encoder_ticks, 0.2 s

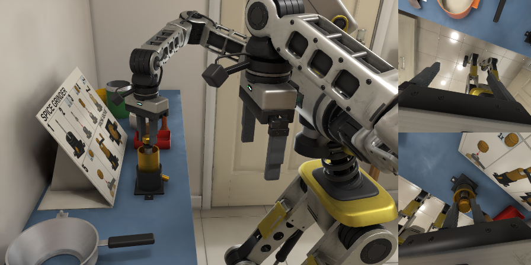R joints 112 32 -109 99 -73 81 17, 446 -124 157, 0 0 -100, 70 -71 0, 28. L joints 134 68 -91 122 -54 113 -119, 283 272 320, 0 0 -100, 0 -100 0, 110. Torso joints 342. Base. Camera 466 743 589, -16 -89 -43, -99 17 2
3319,2417,808,3173,1217,2968,2247,28,3570,2827,1007,3436,1439,3337,695,110,342,0,0,2048

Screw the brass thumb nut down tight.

3342,2412,777,3173,1237,2948,2573,0,3570,2826,1007,3435,1439,3337,696,110,342,0,0,2048
